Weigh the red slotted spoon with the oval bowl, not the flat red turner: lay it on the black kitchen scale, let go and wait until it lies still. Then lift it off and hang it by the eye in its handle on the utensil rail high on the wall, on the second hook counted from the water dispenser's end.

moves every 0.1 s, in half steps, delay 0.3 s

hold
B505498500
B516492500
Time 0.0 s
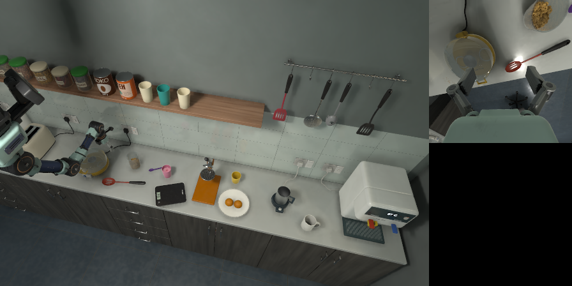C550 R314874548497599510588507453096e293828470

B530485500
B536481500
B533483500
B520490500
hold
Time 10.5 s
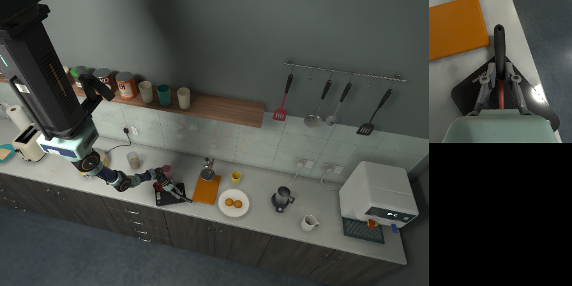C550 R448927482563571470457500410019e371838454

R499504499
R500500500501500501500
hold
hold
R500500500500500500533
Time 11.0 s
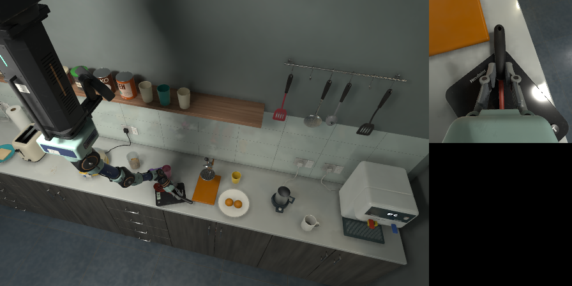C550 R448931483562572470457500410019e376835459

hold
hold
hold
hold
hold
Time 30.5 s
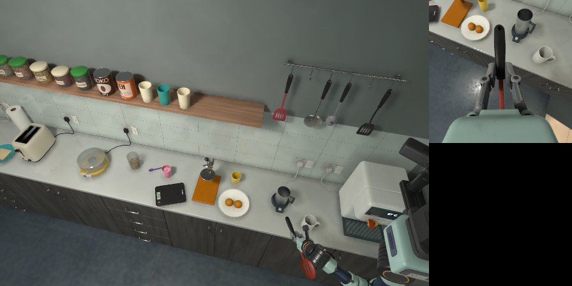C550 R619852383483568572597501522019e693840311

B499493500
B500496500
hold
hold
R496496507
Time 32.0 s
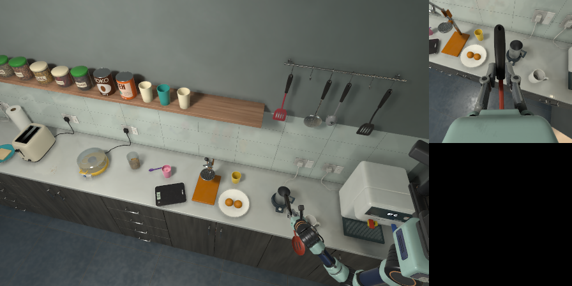C550 R613834411492556583600499509019e673842323

R502418585513512499500
R506414584513514499500
R513412579511514497500
R517410578511512497500
R522408574511512497500
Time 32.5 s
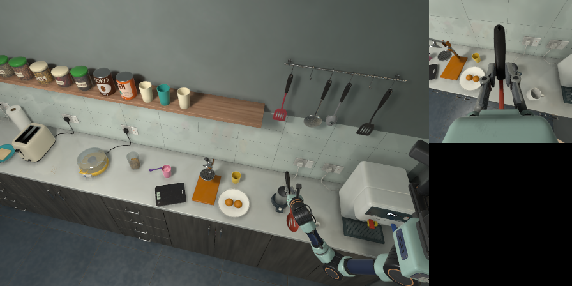C550 R611814434502546589600498498019e656836340

R526408567511512497500
R532406564511514497500
R533408560511514497500
R536404557510512496500
R542404552510512496500
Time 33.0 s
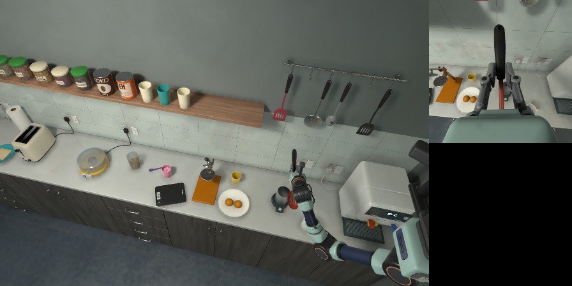C550 R617790453514537592599496487019e645824358

R545402549509512497500
R549402545509514497500
R550404540510514496500
R552402536510512496500
R556400532507512496500
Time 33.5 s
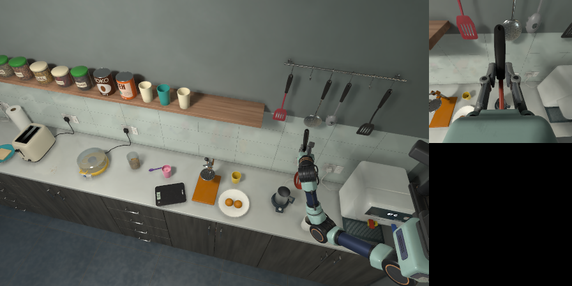C550 R627765468526529592597495475019e640810373

R558404525507512496500
R560400522509514497500
R562402518509514497500
R562404512507512496500
R561404508507512496500
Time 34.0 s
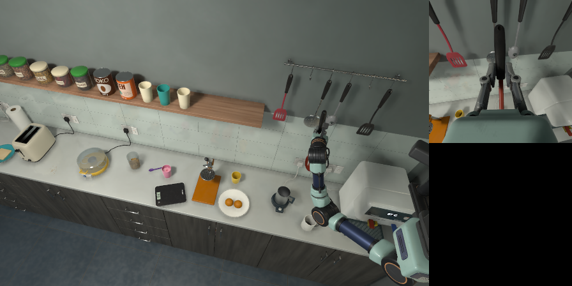C550 R642740476537522590593494463019e641793386

R561408505507512496500
R554420504506512494500
R537446501504508496500
R518470499
hold
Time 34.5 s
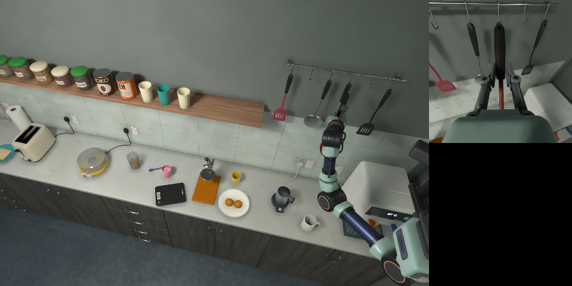C550 R658715479548515586588494452019e644775396

hold
hold
R500500500
R504498501499502501500
R527492510490502504500
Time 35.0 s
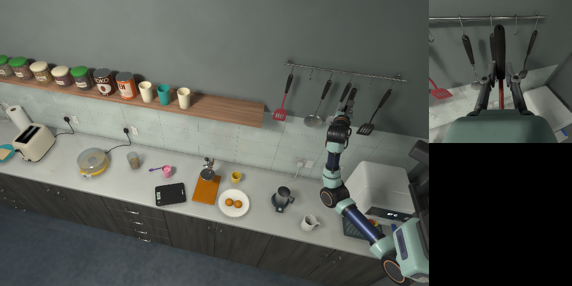C550 R662709479550513585586493450019e646770398

R552484519482504507500
R568478524474504508500
R570476524474504508500
R566478522474504508500
R568478524474504508500
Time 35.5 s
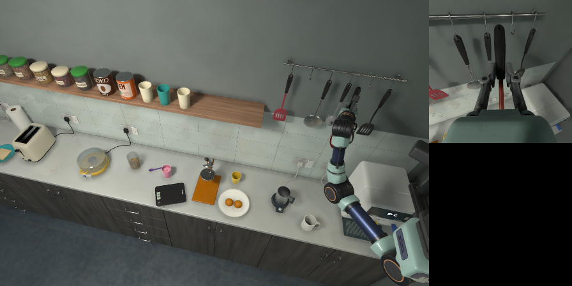C550 R669707482552522582585492448019e649765400

R568478524474504508500
R566478522474504508500
R562478521477504508500
R556480518479502507500
R538488510486500505500
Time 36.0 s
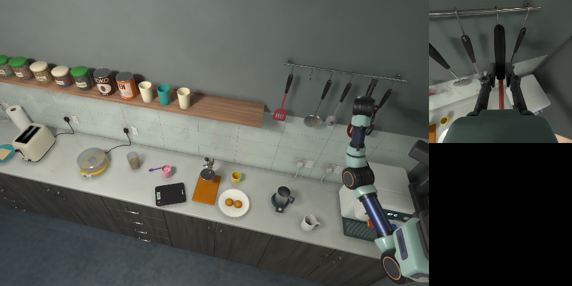C550 R687702488553544572584485448019e663742404

R520492506494500503500
R506498503499500501500
hold
hold
hold
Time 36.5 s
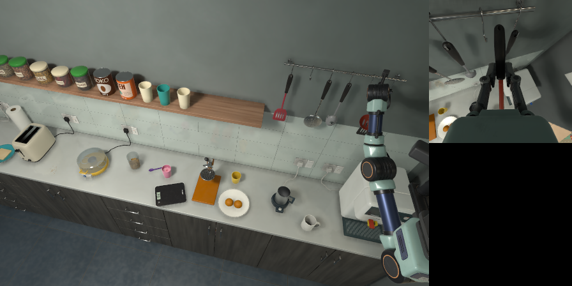C550 R697698491552556565584482448019e672720400

R489510508
R477520517
R470526521499500499500
R471524519
R483520511
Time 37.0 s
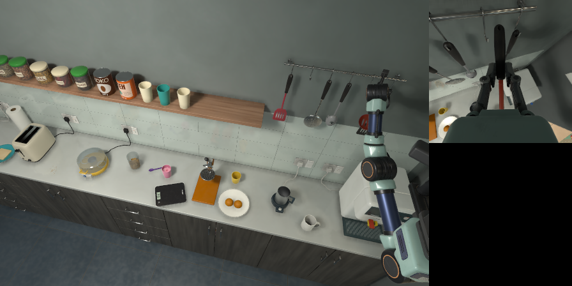C550 R696700492552556565584482448019e672719399

R494518506
R500516503
R501518501
R501518501
R500518500
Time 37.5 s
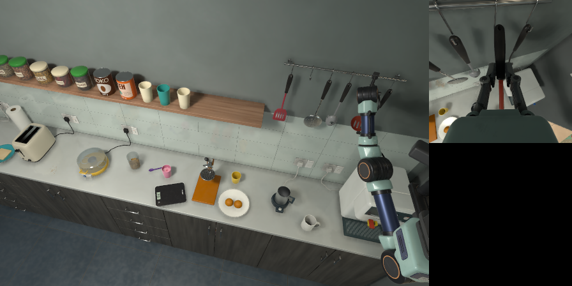C550 R692705496552556564584482448019e669721400

R500512500
hold
hold
hold
R503512503511498497500
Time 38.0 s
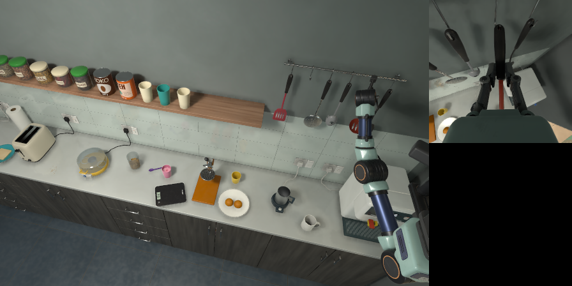C550 R692709496552556564583482448019e669728402

R504524504524494493500
R507534504533494491500
R508530503533494491500
R508530506531494489500
R508530509531494489500
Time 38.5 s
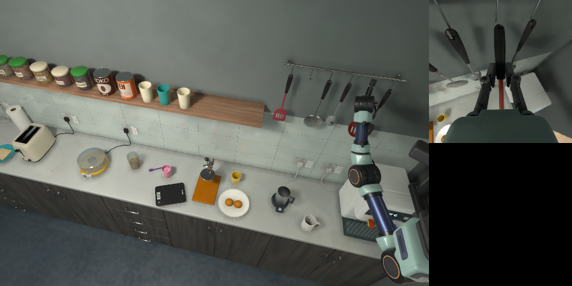C550 R692712497552547572585485449019e669739405

R510528510531496489500
R510528510533496488500
R508526514530494488500
R510526516531494486500
R510524516531496486500
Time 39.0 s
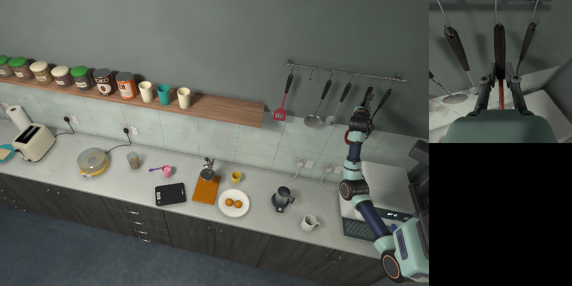C550 R695720498551519584586492450019e670768405

R510522516533496488500
R511522520533496488500
R511522523531496486500
R511520523531496486500
R511518523528496486500
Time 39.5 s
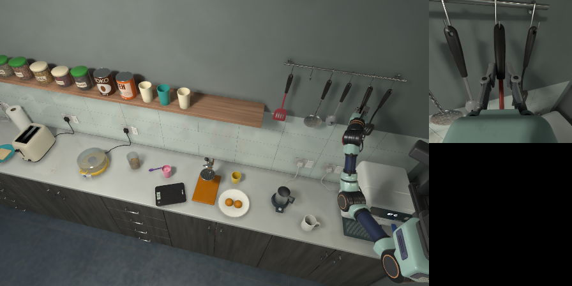C550 R697726503548489587587496452019e673787400

R511516523528496486500
R510512521527498488500
R508510520523498489500
R507506518519498490500
R507504516516498493500
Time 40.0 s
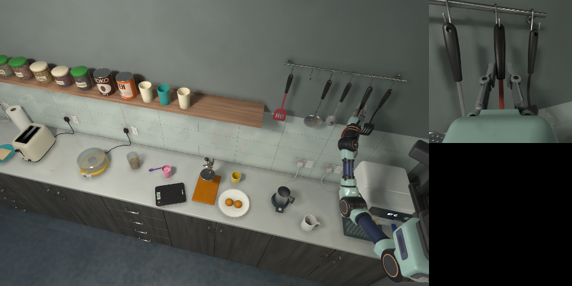C550 R700731508542460582588498453019e677794396

R507504516516498493500
R510506516516500493500
R510504519517500492500
R510502521517500492500
R507502521517498492500
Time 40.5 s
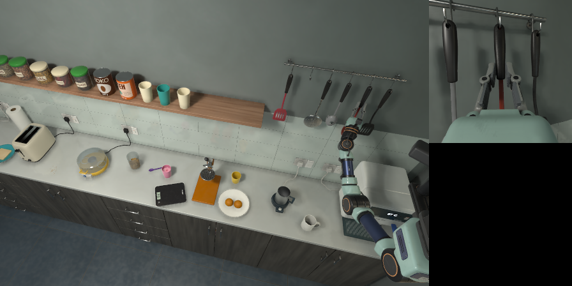C550 R702733513537444574589499454019e680792398

R501500513511498495500
hold
hold
hold
R500500500501500501533
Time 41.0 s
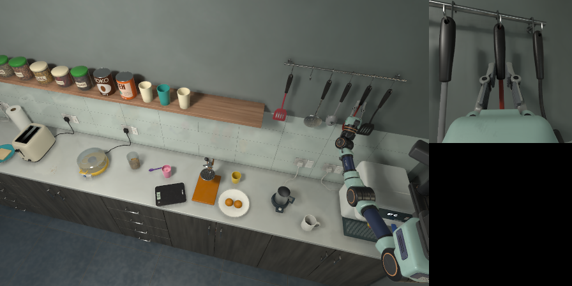C550 R703734517533433567589499455019e683780402

hold
hold
hold
hold
hold
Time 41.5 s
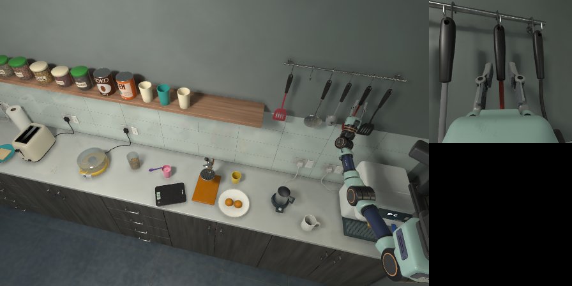C550 R703734517534433566589500455037e682779403

R494508491
R488524476
R477532453503496497500
R468524430507490496500
R463512416513486496500
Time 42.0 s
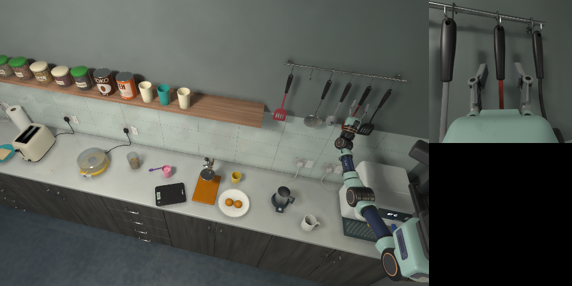C550 R703735516534433566589500455052e682781402

R459506409516484496500
R467502426514488495500
R485500462
R496498490504498499500
R500498500
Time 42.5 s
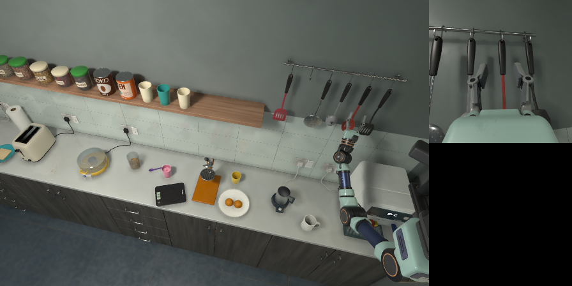C550 R694739497525427564593500464052e680806389

hold
hold
hold
hold
hold
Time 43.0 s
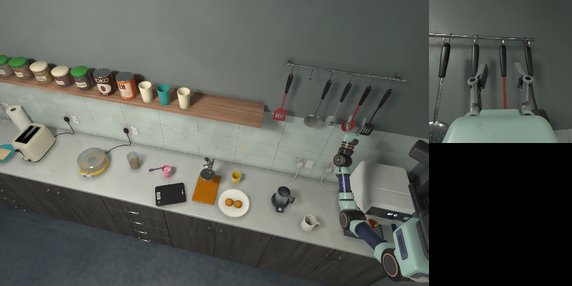C550 R693739494523425562594500465052e680810386

hold
hold
hold
hold
hold
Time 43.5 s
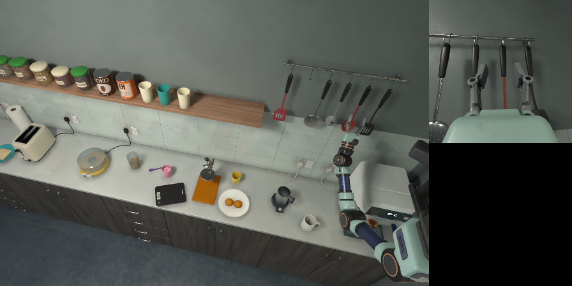C550 R693739494523425562594500465052e680810387

hold
hold
hold
hold
hold
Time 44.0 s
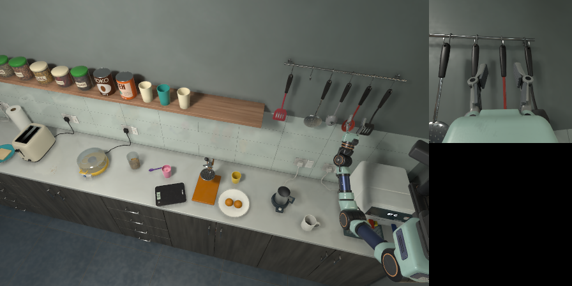C550 R693739494523425562594500465052e680810387

done
